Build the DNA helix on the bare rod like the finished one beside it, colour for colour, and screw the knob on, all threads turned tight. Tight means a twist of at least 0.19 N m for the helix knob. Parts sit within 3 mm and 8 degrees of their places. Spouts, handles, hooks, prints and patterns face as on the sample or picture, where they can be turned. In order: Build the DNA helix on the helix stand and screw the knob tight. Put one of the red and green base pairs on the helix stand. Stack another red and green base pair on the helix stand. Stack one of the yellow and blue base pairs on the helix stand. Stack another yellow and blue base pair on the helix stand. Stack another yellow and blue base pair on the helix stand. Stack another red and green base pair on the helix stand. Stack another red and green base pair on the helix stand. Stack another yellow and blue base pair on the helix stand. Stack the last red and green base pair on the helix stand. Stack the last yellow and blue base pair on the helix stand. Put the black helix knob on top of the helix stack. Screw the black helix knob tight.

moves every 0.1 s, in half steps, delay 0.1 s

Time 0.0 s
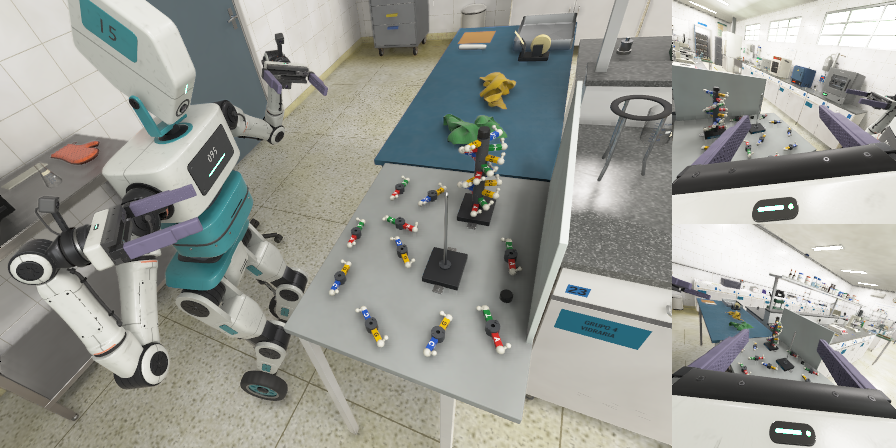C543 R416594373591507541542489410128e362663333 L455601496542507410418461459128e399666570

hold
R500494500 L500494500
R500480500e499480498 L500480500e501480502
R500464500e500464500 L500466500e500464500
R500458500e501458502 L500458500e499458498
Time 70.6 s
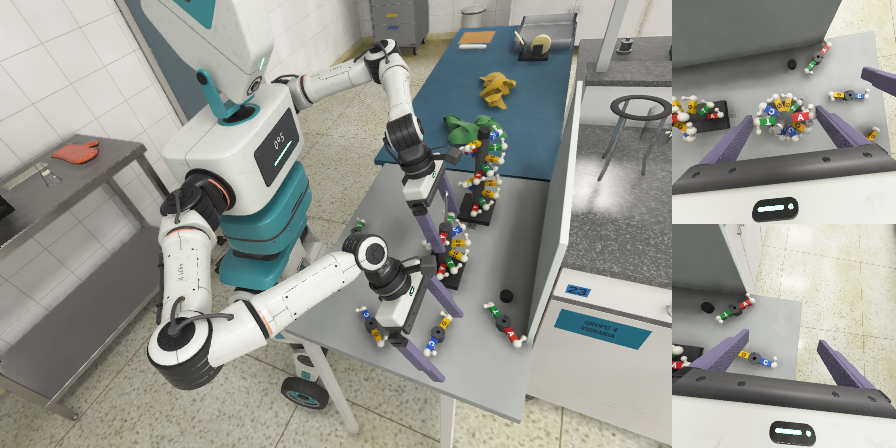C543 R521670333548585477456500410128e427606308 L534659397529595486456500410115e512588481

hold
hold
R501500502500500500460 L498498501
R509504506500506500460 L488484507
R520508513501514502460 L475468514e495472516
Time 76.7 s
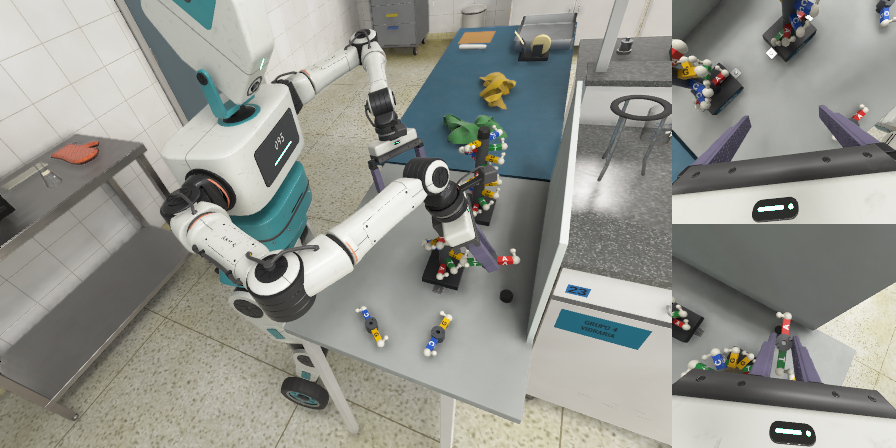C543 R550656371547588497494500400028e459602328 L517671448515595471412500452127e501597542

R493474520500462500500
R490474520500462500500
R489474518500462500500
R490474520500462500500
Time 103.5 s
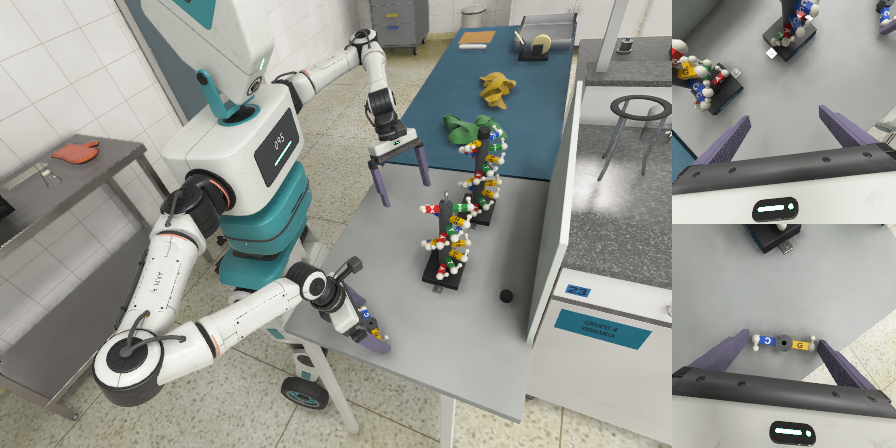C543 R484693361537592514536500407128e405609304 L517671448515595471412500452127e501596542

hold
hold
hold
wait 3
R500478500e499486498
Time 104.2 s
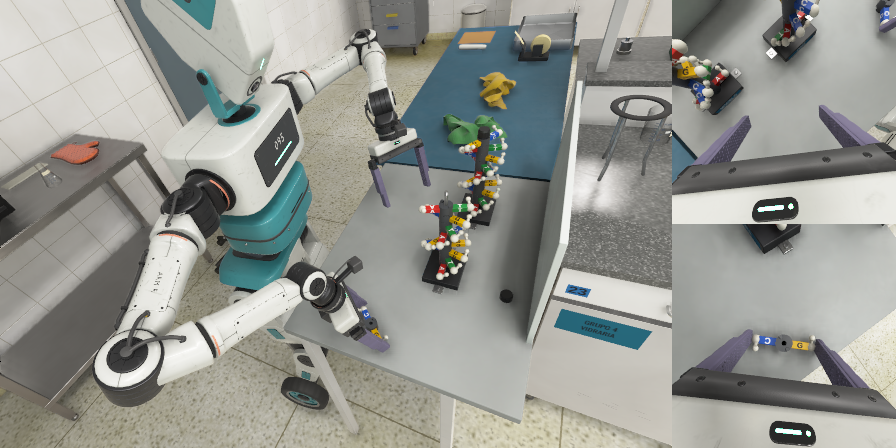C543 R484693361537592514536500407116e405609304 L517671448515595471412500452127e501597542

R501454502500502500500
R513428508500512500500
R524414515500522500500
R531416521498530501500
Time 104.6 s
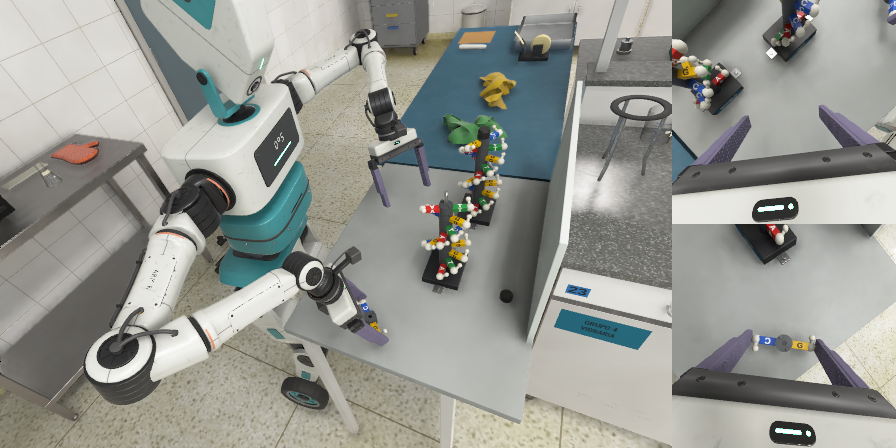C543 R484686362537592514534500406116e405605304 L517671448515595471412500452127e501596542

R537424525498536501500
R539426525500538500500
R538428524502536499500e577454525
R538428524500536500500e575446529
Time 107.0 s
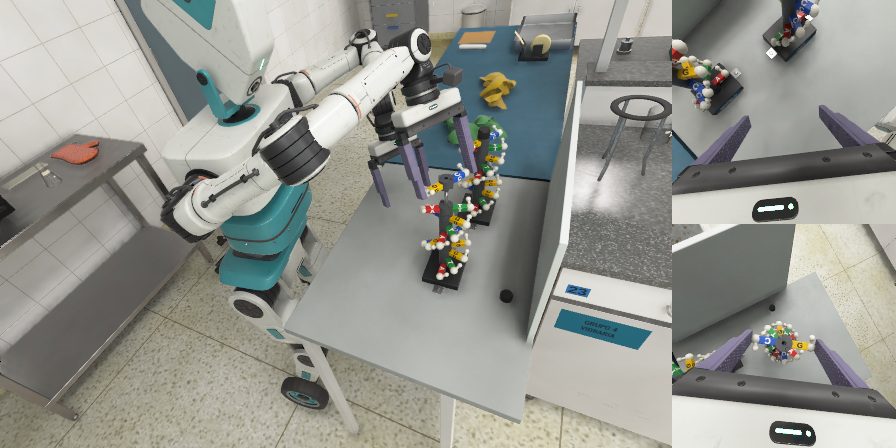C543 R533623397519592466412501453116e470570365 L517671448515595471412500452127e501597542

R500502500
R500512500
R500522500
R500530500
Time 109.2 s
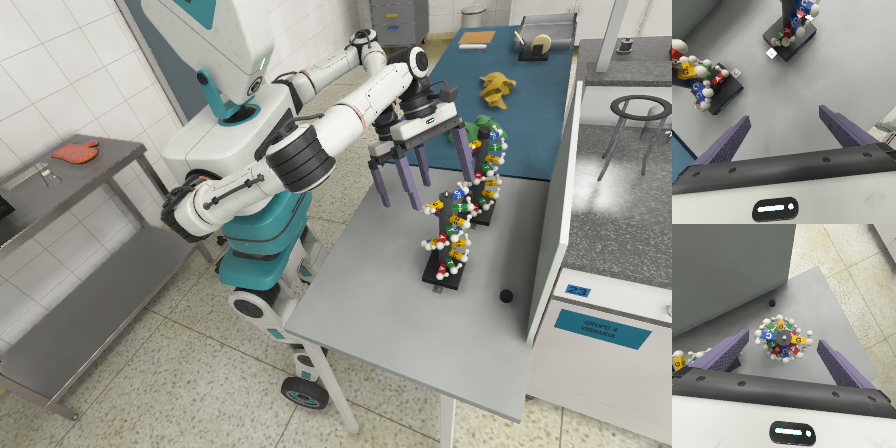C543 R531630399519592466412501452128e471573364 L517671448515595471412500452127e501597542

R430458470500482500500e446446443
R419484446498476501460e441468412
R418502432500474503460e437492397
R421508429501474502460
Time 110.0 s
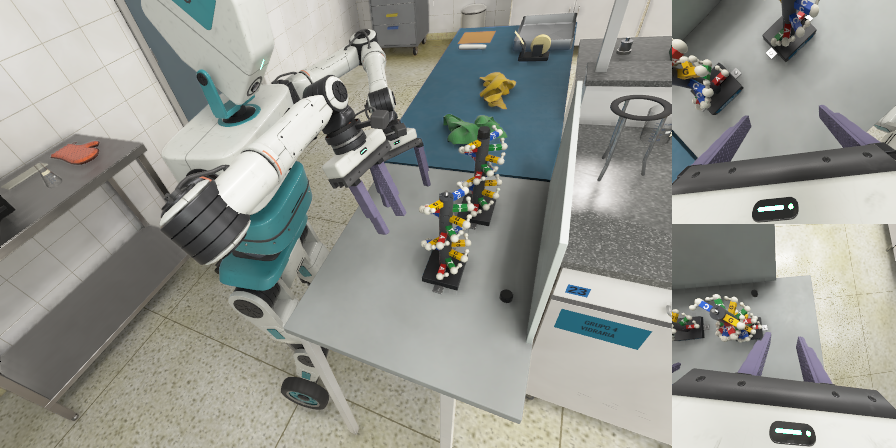C543 R502628375532591475437501422048e445568329 L517671448515594471412499453127e501597542

R506580432500466503500
R520584437500468500500
R529586443499472498500
R536586448499472498500
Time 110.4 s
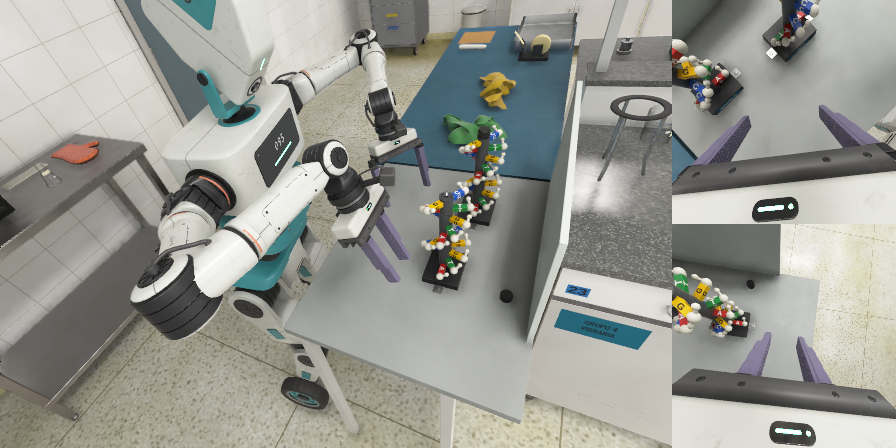C543 R504646360537592484459501409048e433583314 L517671448515594471412500452127e501597542

R544584452499472498500
R549584455499472498500
R555586463499472498500
R561582471499470498500
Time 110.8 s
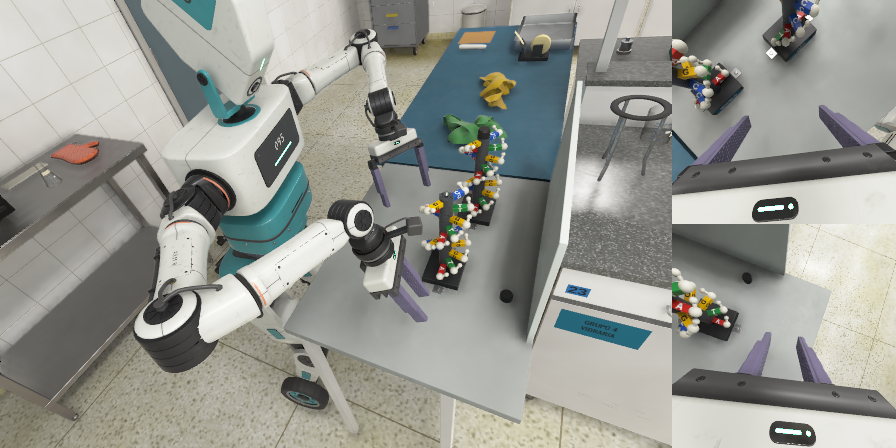C543 R514665350540591491479500402048e428595309 L517671448515595471412500452127e501597542

R572576486499466498500e536526511
R581568501500464497500e553524520
R588554523500464497500e570520532
R593536543502466499500e580522542
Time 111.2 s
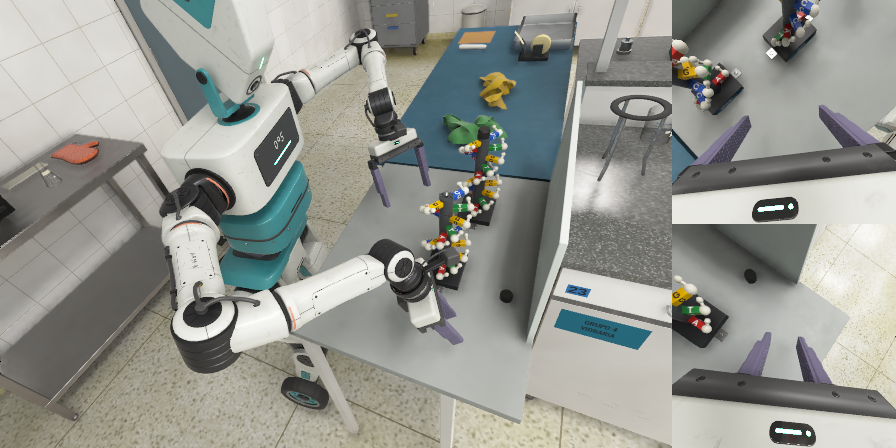C543 R529682348541591502505500400048e436602311 L517671448515595471412500452127e501596542

R593516560500470497500e580520550
R590502572500474497500e579514558
R585498576500474497500e577514565
R580496572502476499500
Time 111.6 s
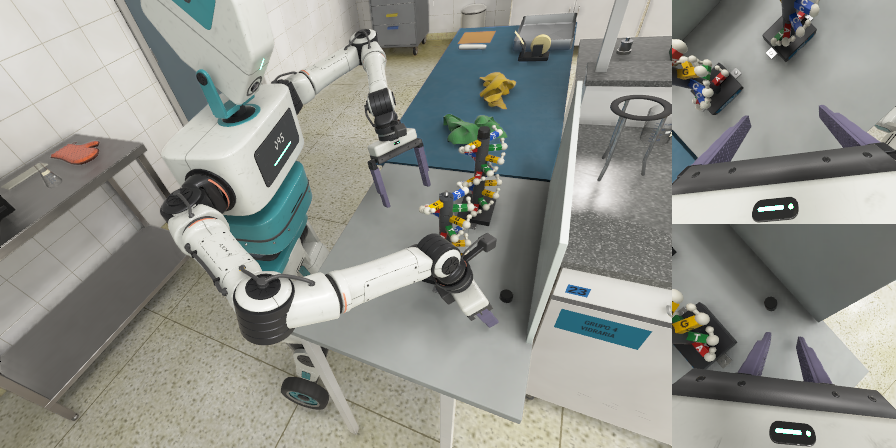C543 R549685361540591511527500404048e453606322 L517671448515595471412500452127e501597542

R562496556502482499500
R542496539500488497500
R521496521500494497500
hold
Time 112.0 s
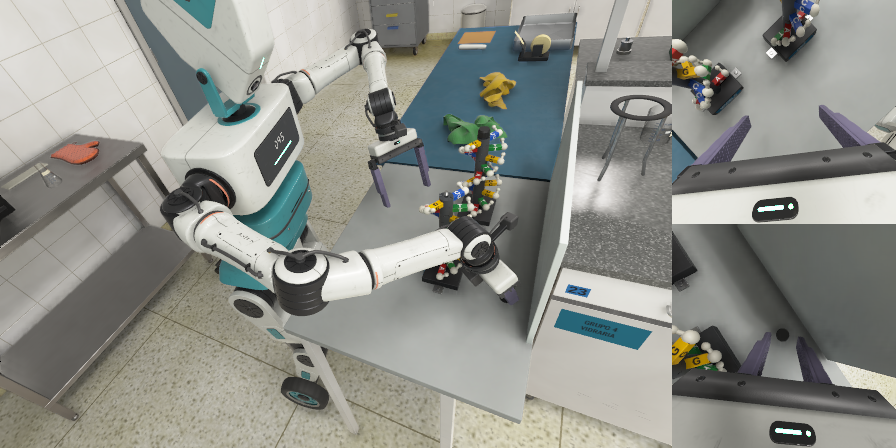C543 R561685371539591516539500408048e465609334 L517671448515595471412500452127e501596542

hold
R502500499500500500500
hold
hold
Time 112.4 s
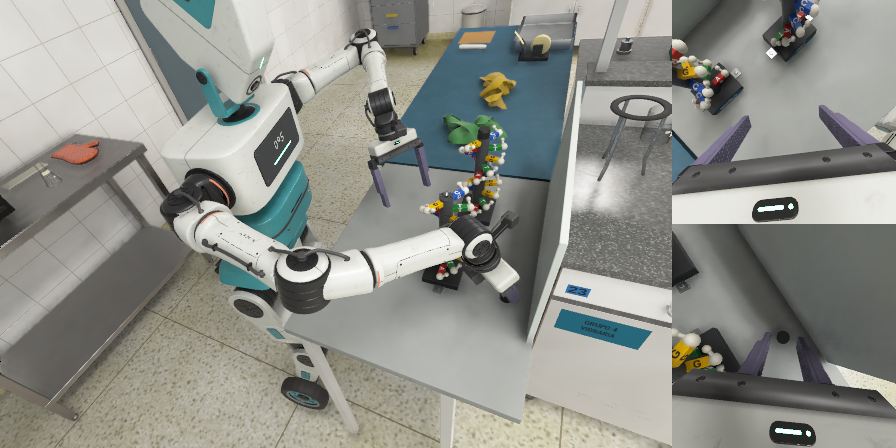C543 R561685371539591517539500408048e465609335 L517671448515595471412500452127e501596542

R504516502
R509532506
R513538508
R512532506
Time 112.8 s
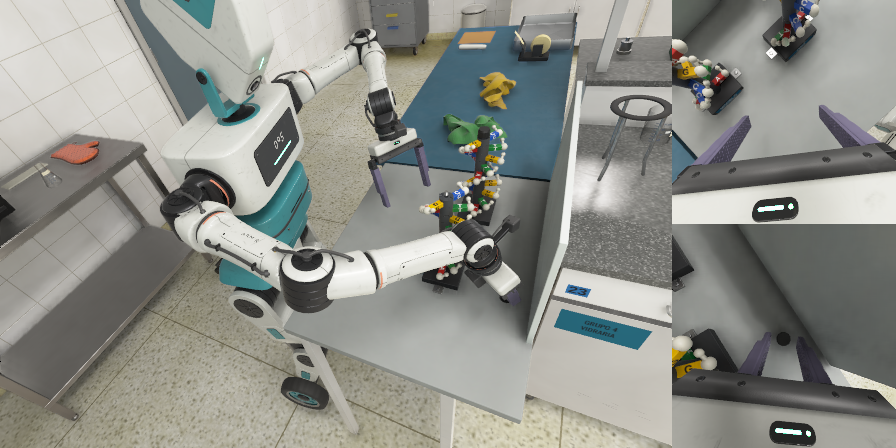C543 R562690372539591517539500408048e466611337 L517671448515595471412500452127e501596542

R505518504
hold
hold
R502500499500500500470
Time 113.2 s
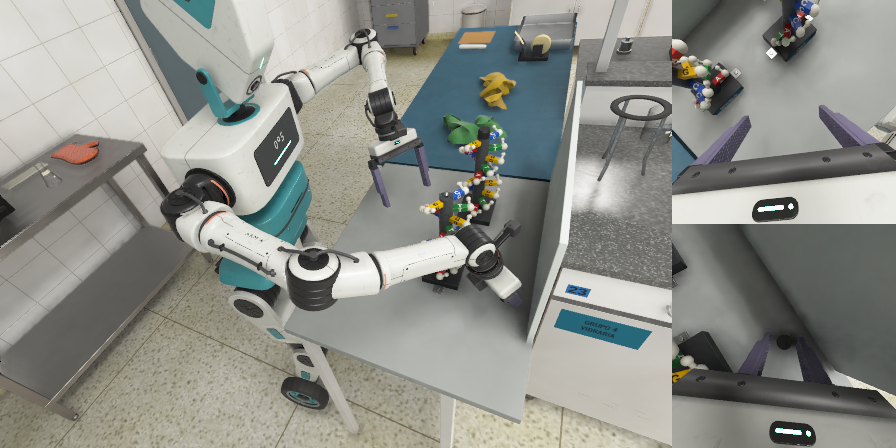C543 R563693373539591517539500408048e468614339 L517671448515595471412500452127e501596542

R502500499
hold
hold
hold
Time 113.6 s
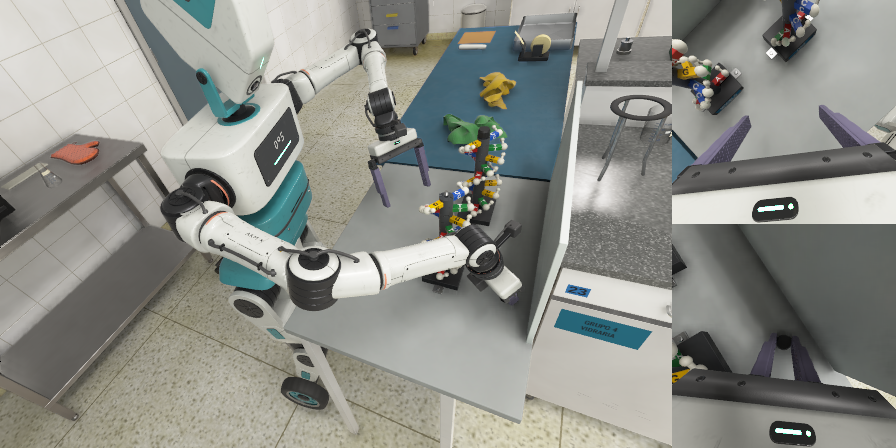C543 R564693373539591517539500408027e468614339 L517671448515595471412500452127e501596542

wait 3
R500480500
R500458500
R498432501
R495414504
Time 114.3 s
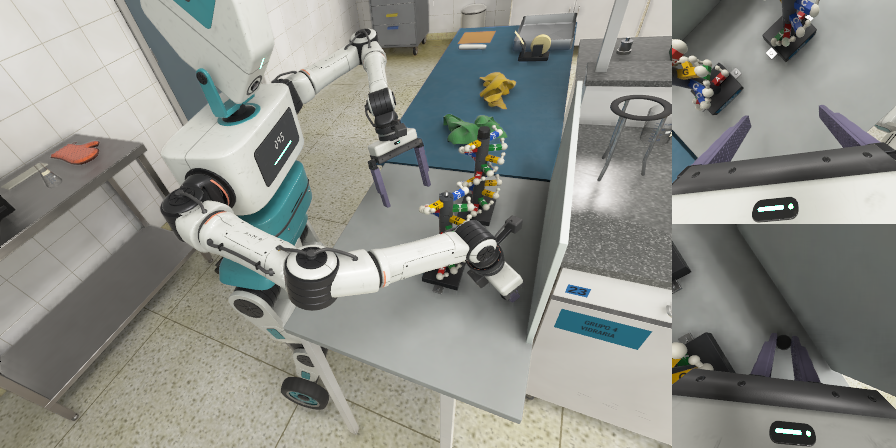C543 R564689372539591517539500408026e468612338 L517671448515595471412500452127e501596542

R494402505
R492402506
R492402506
R493400508
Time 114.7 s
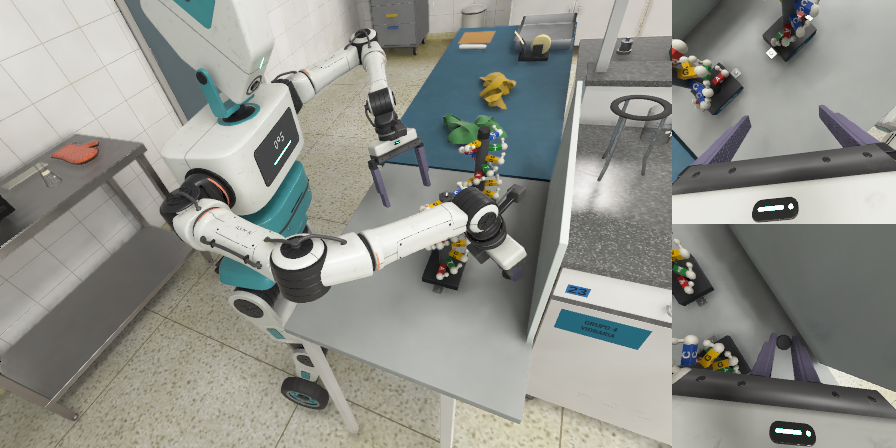C543 R562668373539591517539500408026e466602336 L517671448515595471412500452127e501596542

R492400509
R490402510
R485404514
R479406519e488446507
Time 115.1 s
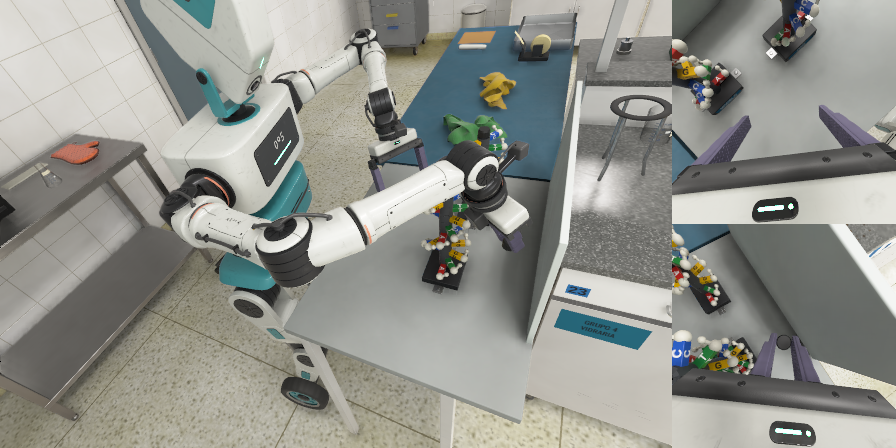C543 R560646375539591517539500408026e465592336 L517671448515595471412500452127e501596542

R466414528e481448502
R455424539
R443446551
R432470556
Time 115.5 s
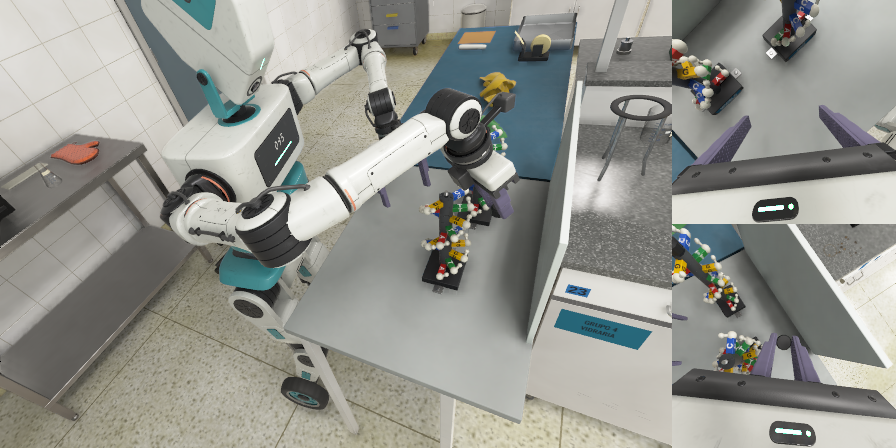C543 R553627381539591517539500408026e461581337 L517671448515595471412500452127e501597542

R429488559
R432498559
R448502547
R466500531
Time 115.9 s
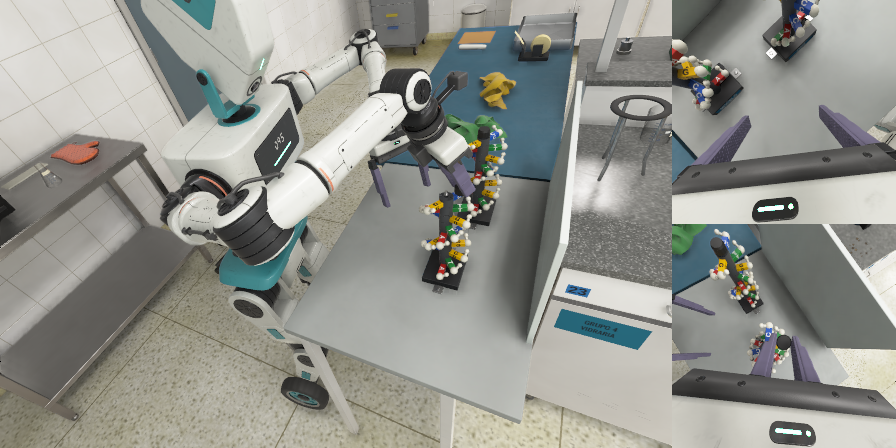C543 R540623392539590516539500408026e457576334 L517671448515595471412500453127e501597542

R484500515
R495502504
hold
hold
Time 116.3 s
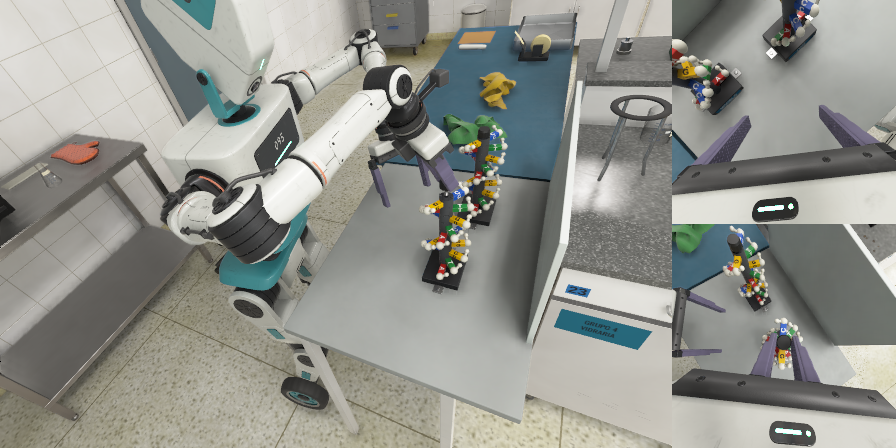C543 R534623398539591517539500408026e456575334 L517671448515595471412500452127e501597542

R500512500
R500522500
R500524500
R502518499
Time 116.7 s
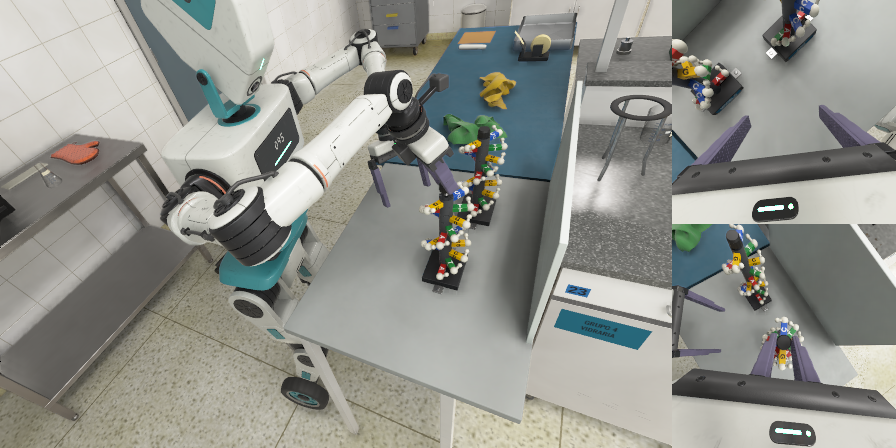C543 R534626398539591517539500408026e456576333 L517671448515595471412500452127e501597542

R500510500
hold
hold
R500502500500500500517
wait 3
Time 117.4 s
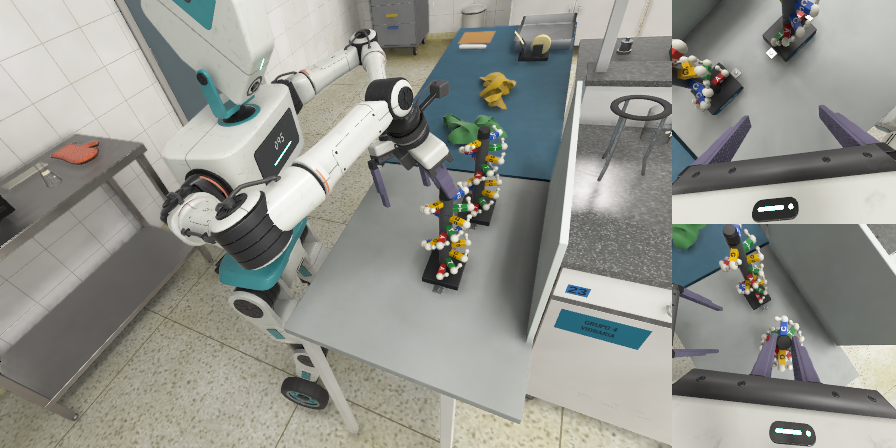C543 R534628398539591517539500408026e456577333 L517671448515595471412500452127e501597542

hold
hold
R500500500498498501500
R498500501495492506500
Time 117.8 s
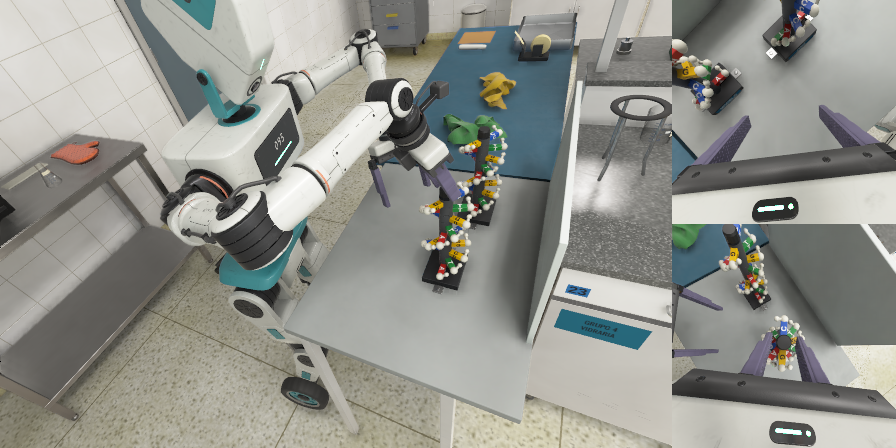C543 R534628398539591517539500408043e456577333 L517671448515595471412500452127e501597542

R498502501491486514500
R500502500486482521500
R498502501484478525500
R497502500484476525500
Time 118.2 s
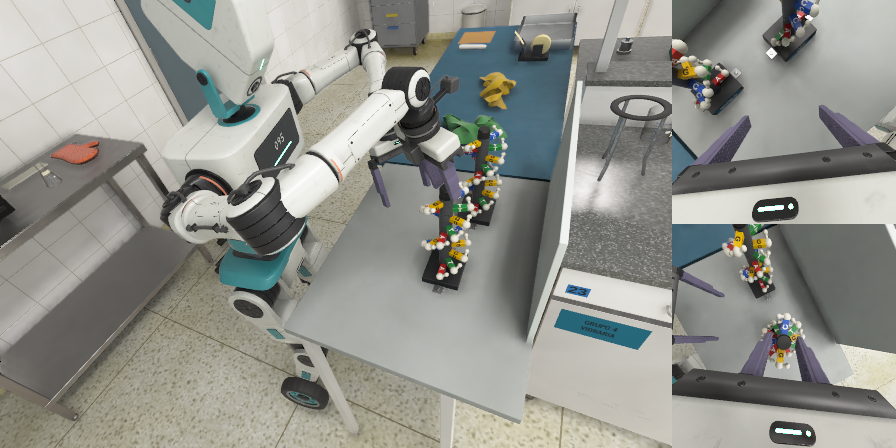C543 R534628398525596513550498413043e460576338 L517671448515595471412500452127e501597542

R499502498484478525500
R499502498484478522500
R499502498486480518500
R499502498489486516500
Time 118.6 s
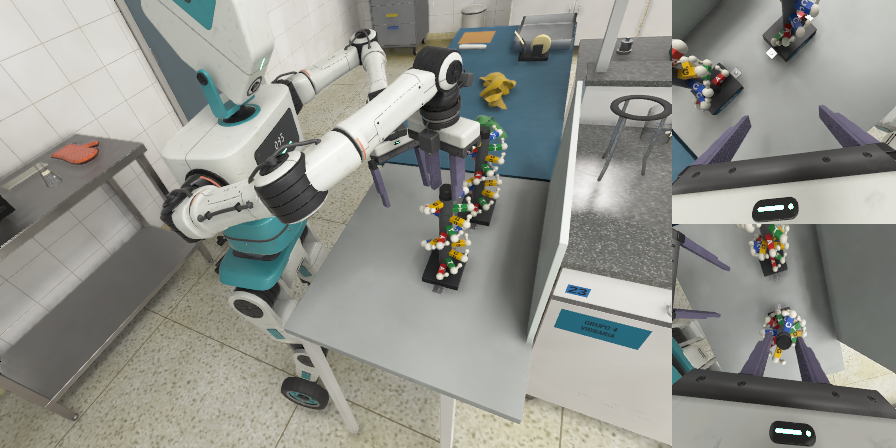C543 R533629398506600504565499424043e468576351 L517671448515595471412500452127e501596542

R499500498493492510500
hold
hold
hold
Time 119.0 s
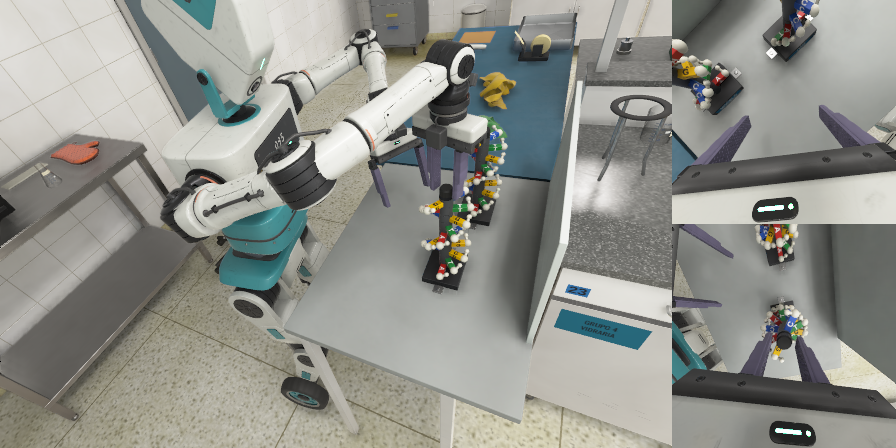C543 R533629398499600500569500427043e471576358 L517671448515595471412500452127e501596542

R500500500500474500495
R500500500500444500500
R500500500500420500500
R500500500500404500500
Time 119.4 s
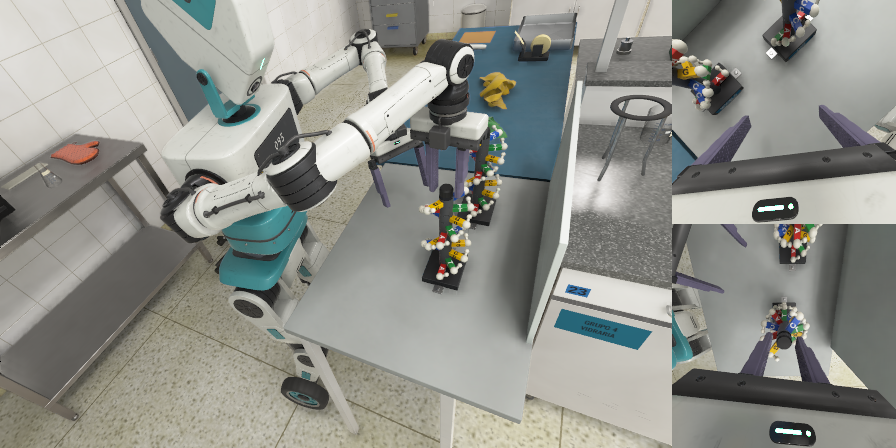C543 R533629398500600500586500449043e471577358 L517671448515595471412500452127e501597542

R500500500500396500500
R500502500500394500500
R500500500500394500500
R500500500500396500500
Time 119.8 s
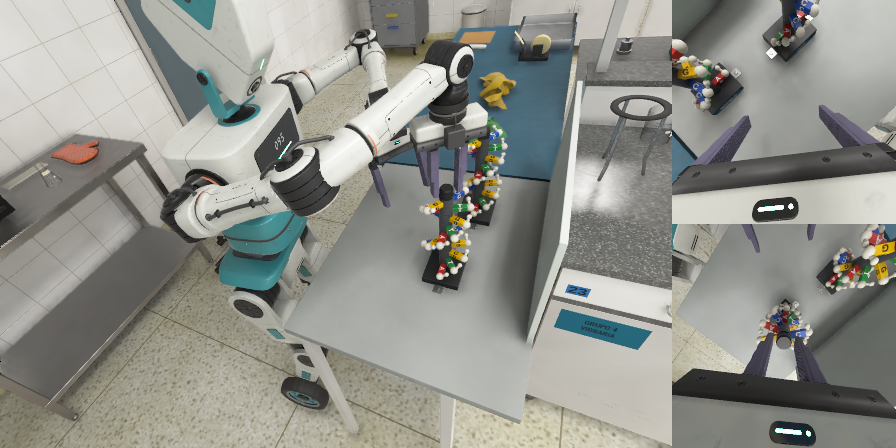C543 R533629398500600500597500525038e472579357 L517671448515595471412500452127e501597542

R500500500500396500500e500502500
R500502500500398500500
R500500500500412500500
R500500500500432500500
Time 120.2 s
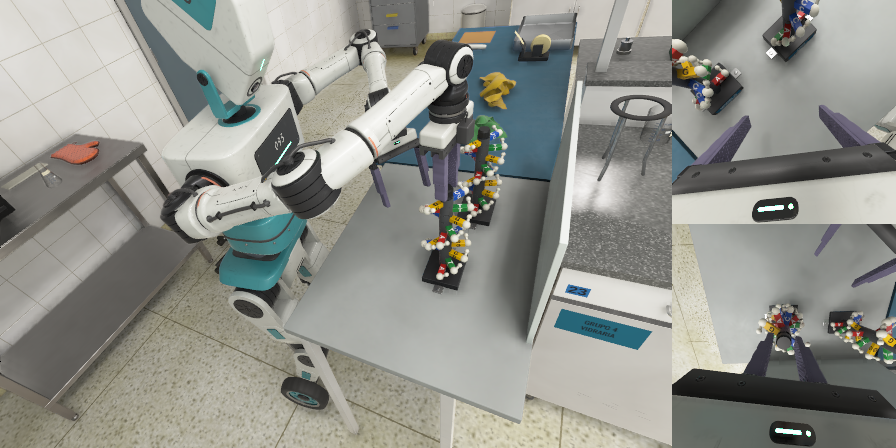C543 R533629398500600500552500585038e472580357 L517671448515595471412500452127e501597542

R500500500500462500500
R500500500
hold
R500500500500500500484
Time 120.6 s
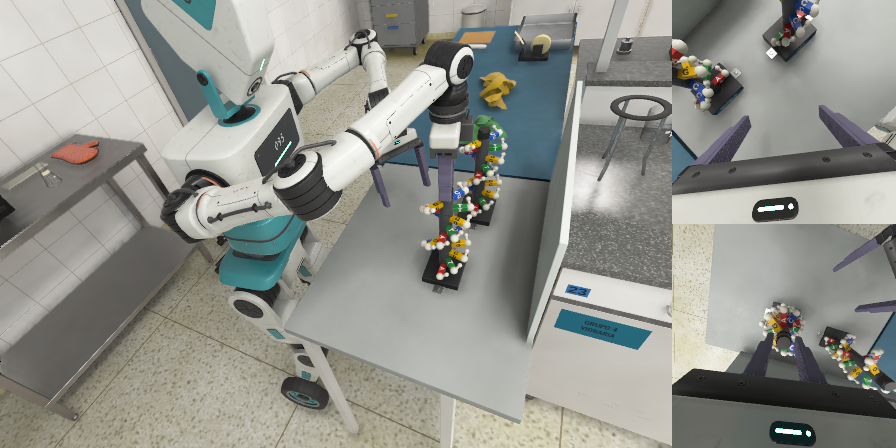C543 R533629398500600500530500595038e473581357 L517671448515595471412500452127e501597542

hold
hold
hold
hold
hold
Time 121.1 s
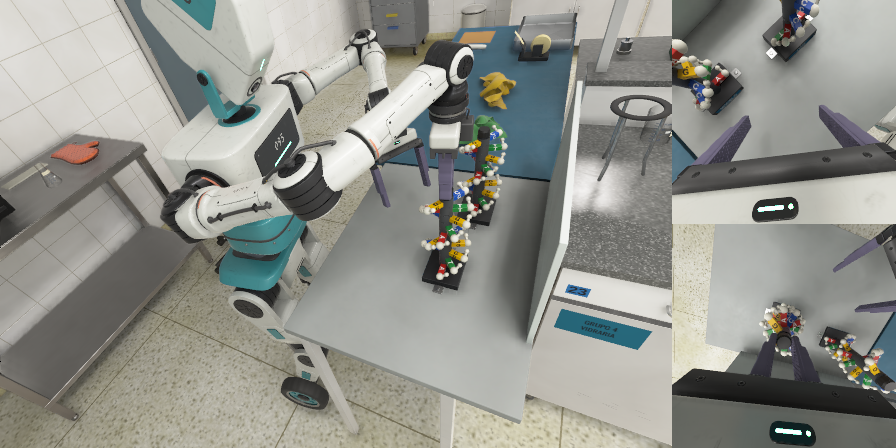C543 R533629398500600500530500595027e473581357 L517671448515595471412500452127e501597542

R500500500500504500494
R500500500500528500500
R500500500500554500500
R500500500500580500500
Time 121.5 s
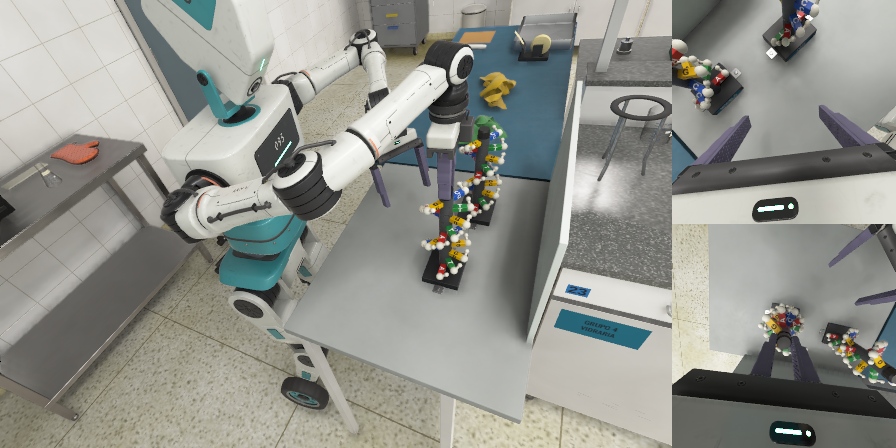C543 R533629398500600500538500592027e473581357 L517671448515595471412500452127e501597542

R500500500500596500500
R500500500500604500500
R500500500500606500500
R500500500500606500500
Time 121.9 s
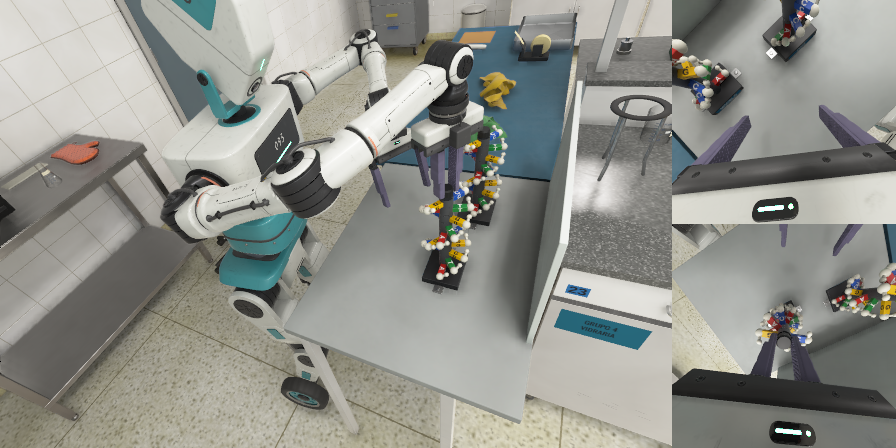C543 R533629398500600500588500547027e472580357 L517671448515595471412500452127e501597542

R500500500500606500500e496486501
R500500500500606500500
R500500500500606500500
R500500500500606500500
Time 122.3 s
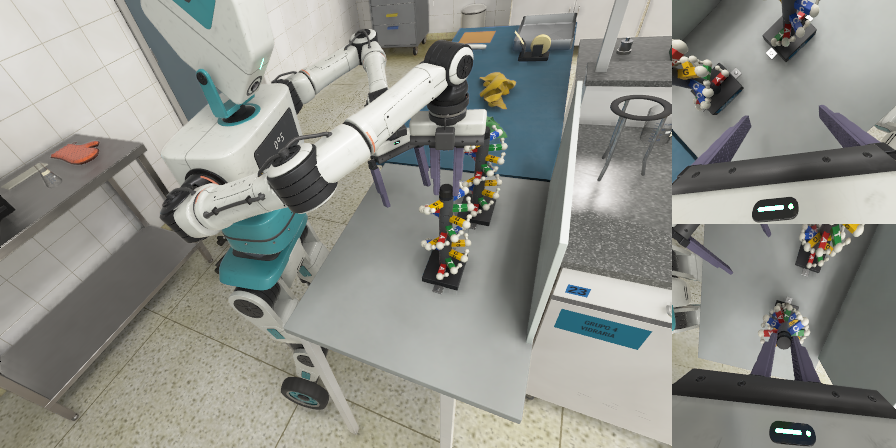C543 R533629398500600500592500460027e471577357 L517671448515595471412500452127e501596542

R500502500500608500500
R500502500500608500500
R500502500500606500500
R500502500500606500500
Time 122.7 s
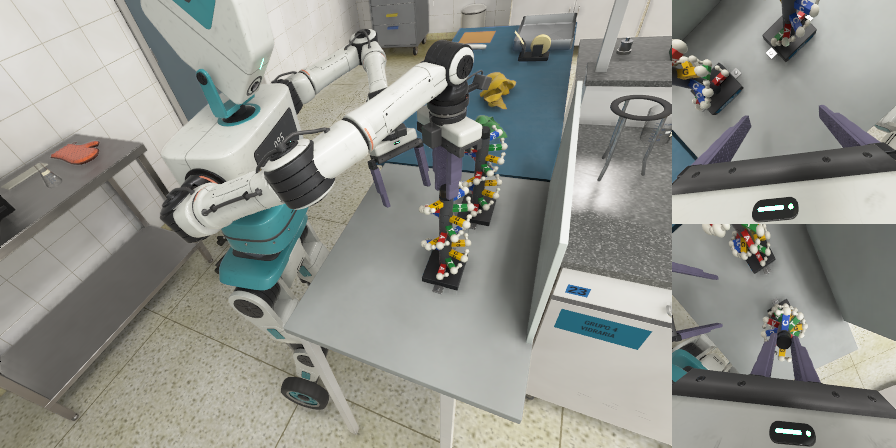C543 R533629398500600500534500406027e471575358 L517671448515595471412500452127e501596542

R500502500500606500500e492484503
R500502500500606500500
R500502500500606500500
R500502500500606500500
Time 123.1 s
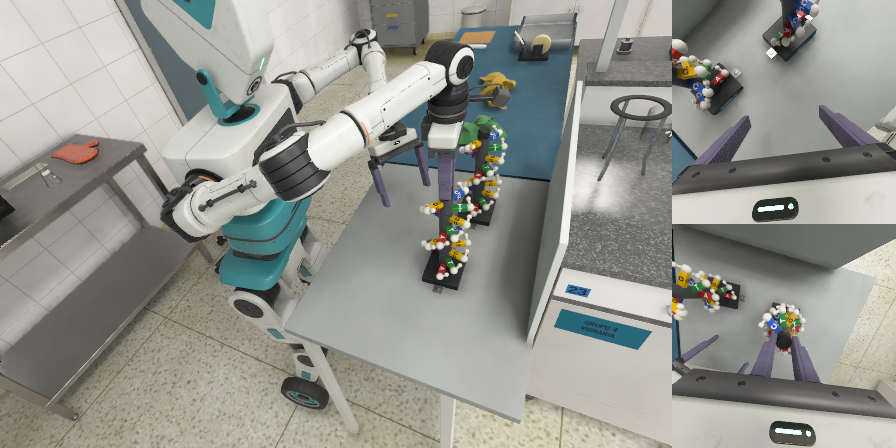C543 R533629398500600500465500406027e470573359 L517671448515595471412500452127e501596542

R500502500500606500500
R500502500500606500500
R501502502500606500500
R501502502500606500500
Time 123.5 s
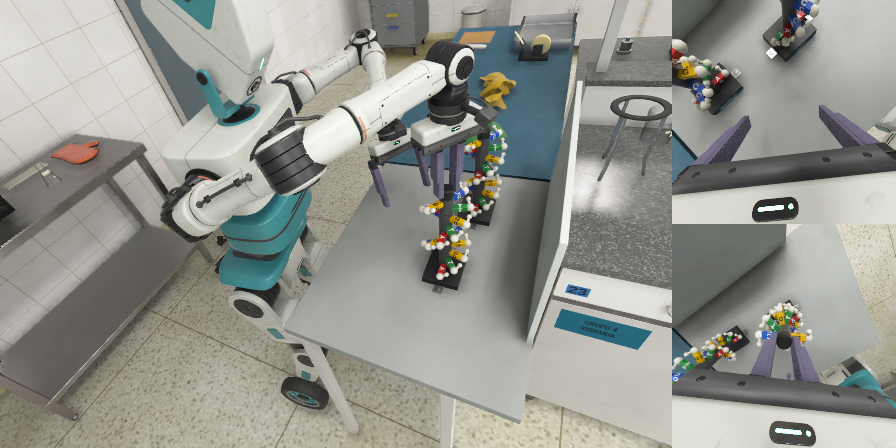C543 R533629398500600500408500461027e469570360 L517671448515595471412500452127e501596542

R501502502500604500500
R501502502500588500500
R501502502500568500500e492486506
R501502502500538500500
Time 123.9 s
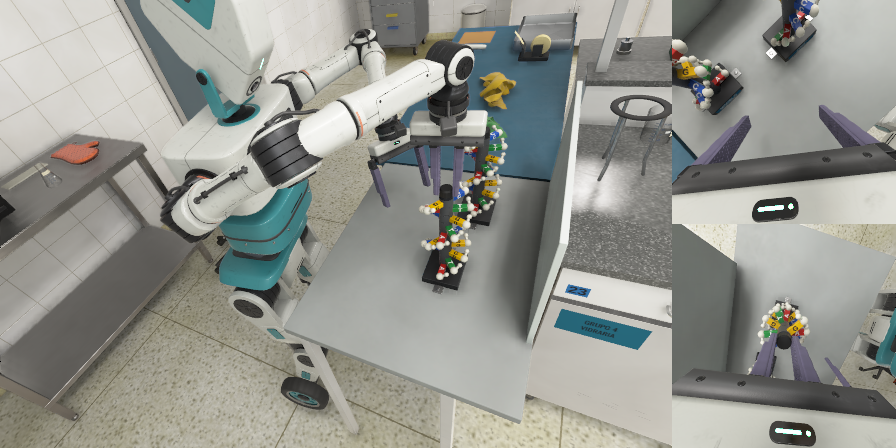C543 R533629398500600500408500540027e468568361 L517671448515595471412500452127e501596542

hold
hold
R500500500500500500500
hold
hold
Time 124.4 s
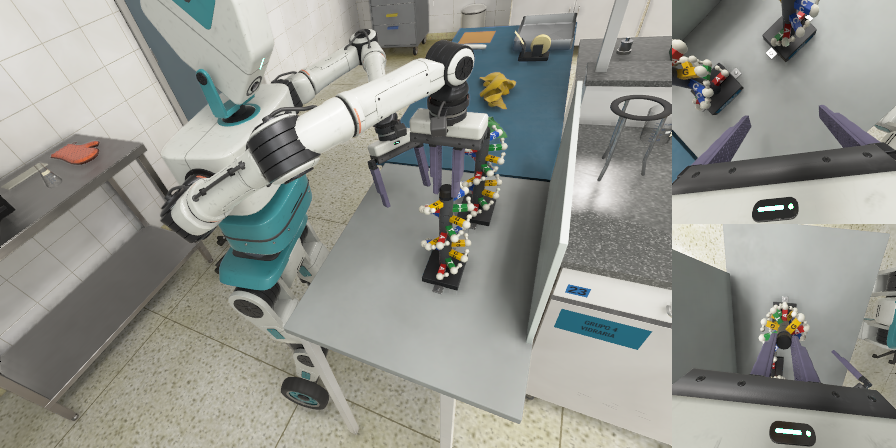C543 R533629398500600500413500550027e467566362 L517671448515595471412500452127e501596542

hold
R501500502500500500512
hold
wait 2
R500500497500498500500
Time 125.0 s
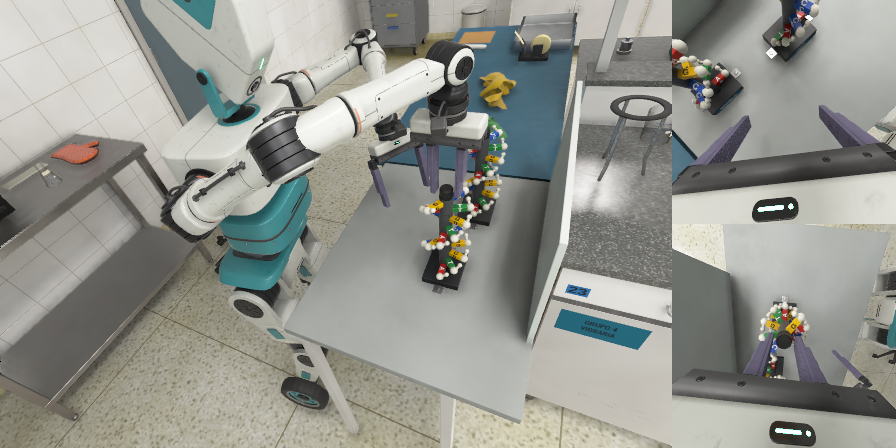C543 R533629398500600500413500550039e467566362 L517671448515595471412500452127e501596542

R499500498500478500500
R500502500500450500500
R500502500500426500500
R500500500500408500500
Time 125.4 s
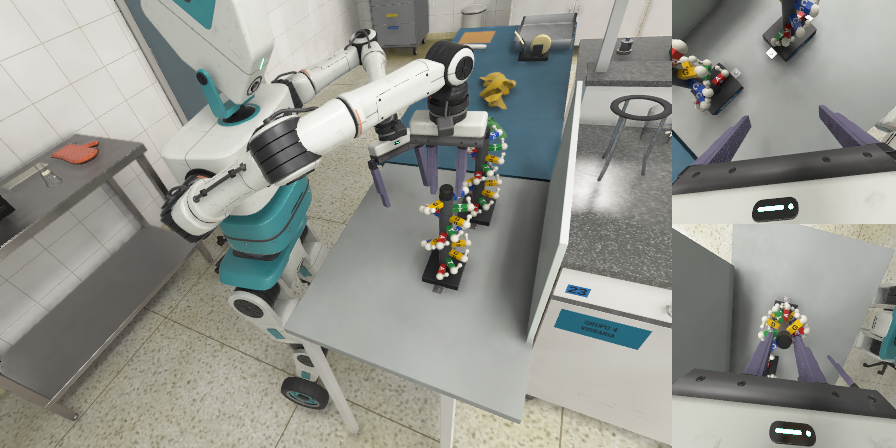C543 R533629398500600500408500539039e468567361 L517671448515595471412500452127e501596542

R500500500500398500500
R500500500500394500500
R500500500500394500500
R500500500502396499500
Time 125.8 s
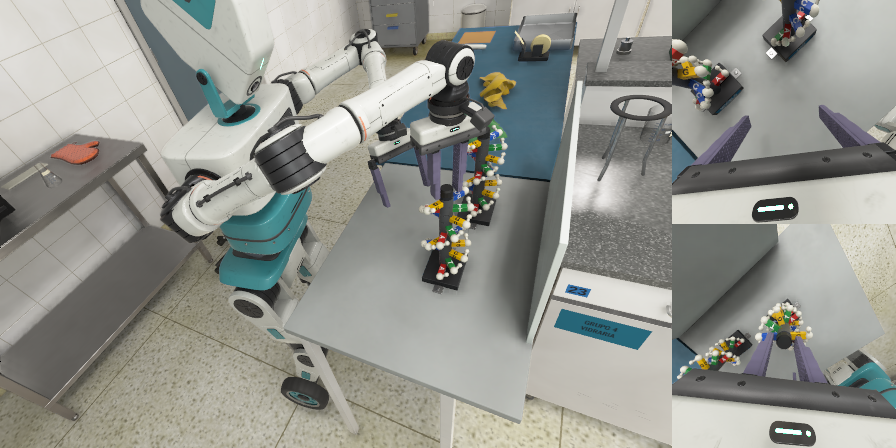C543 R533629398499600500408499461039e469570360 L517671448515595471412500452127e501596542

R500500500502396499500
R500500500499396498500
R500500500499396498500
R500500500500396500500
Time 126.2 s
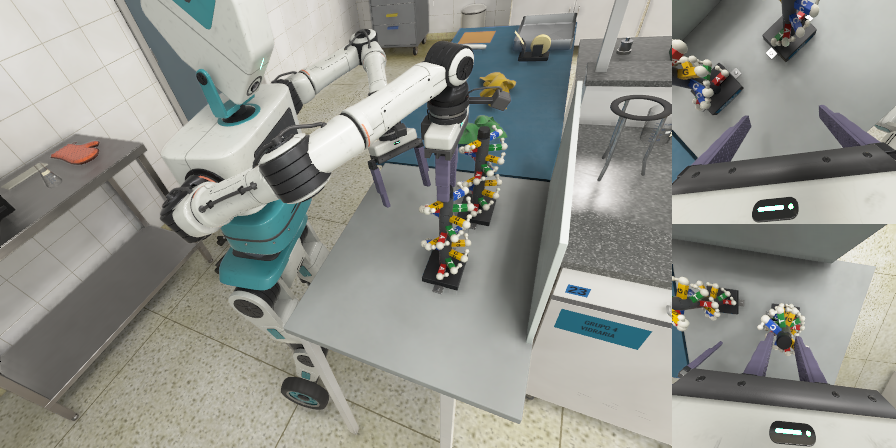C543 R533629398500600500464500407039e470573358 L517671448515595471412500452127e501596542

R500500500500396500500
R500500500500394500500e503504500
R500500500500394500500
R500500500500396500500
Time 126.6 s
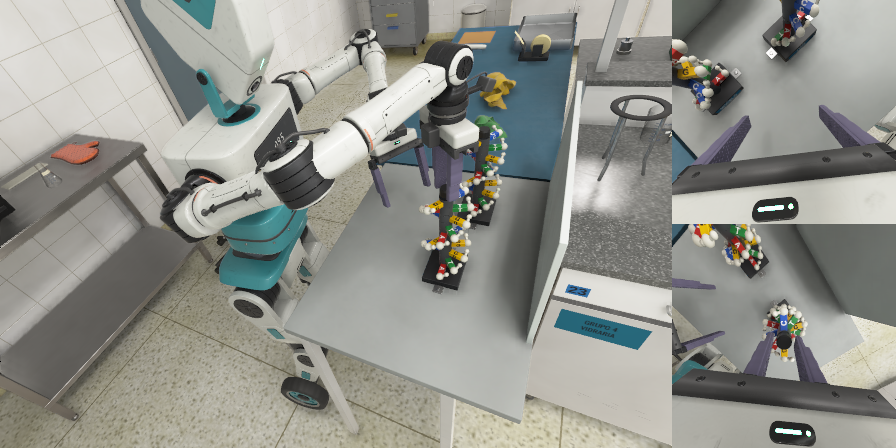C543 R533629398500600500541500409039e471575357 L517671448515595471412500452127e501596542

R500502500500396500500
R500500500500396500500
R500500500500396500500
R500500500500396500500
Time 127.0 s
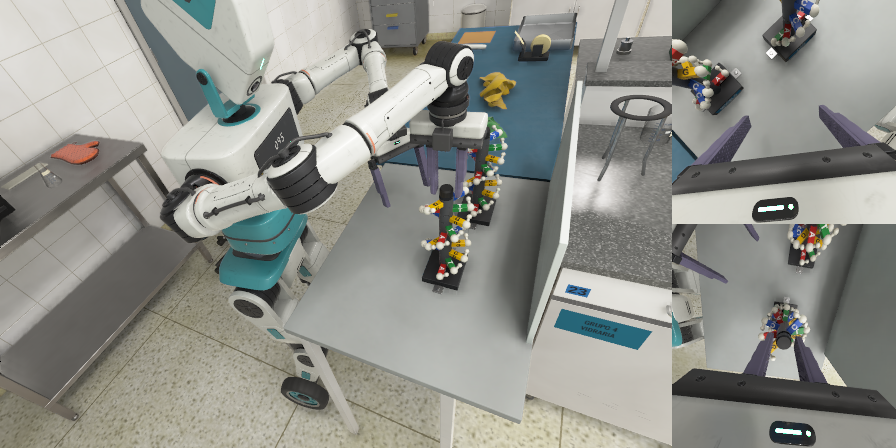C543 R533629398500600500594500465039e471578357 L517671448515595471412500452127e501596542

R500500500500396500500
R500500500499394498500
R500500500500394500500
R500500500500396500500
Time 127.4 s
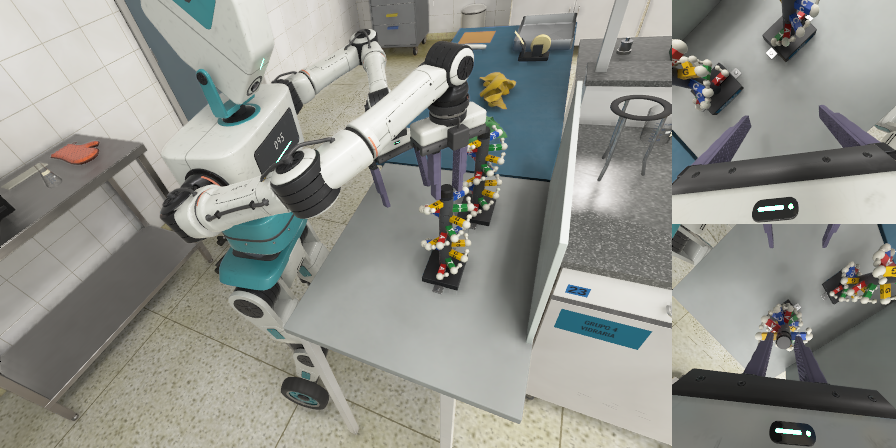C543 R533629398500600500590500543039e472580357 L517671448515595471412500452127e501596542

R501500502500410500500
R500500500500428500500
R500500500498458501500
R500500500499484498500
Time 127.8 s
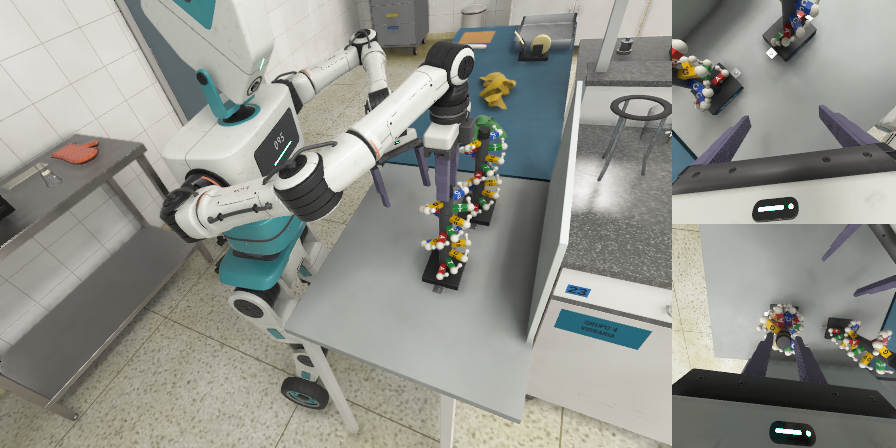C543 R533629398500600501543500590039e473581357 L517671448515595471412500452127e501596542

hold
R499500498500500500484
hold
hold
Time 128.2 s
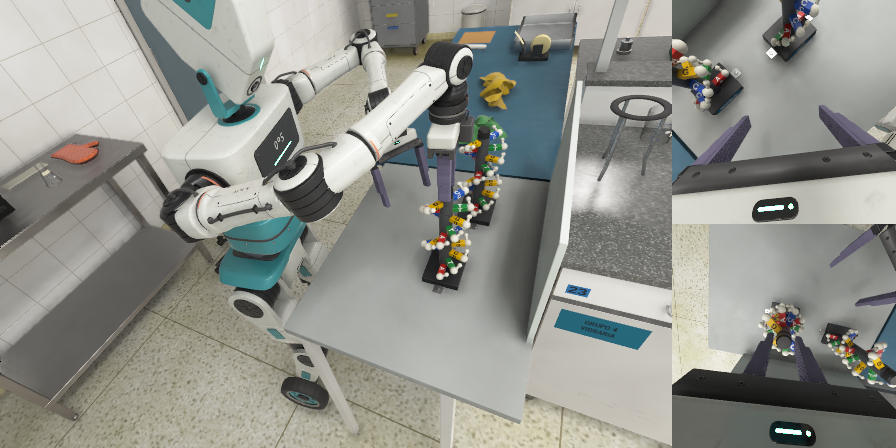C543 R533629398501600500537500593039e473581357 L517671448515595471412500452127e501596542

hold
hold
hold
R500500500500502500500
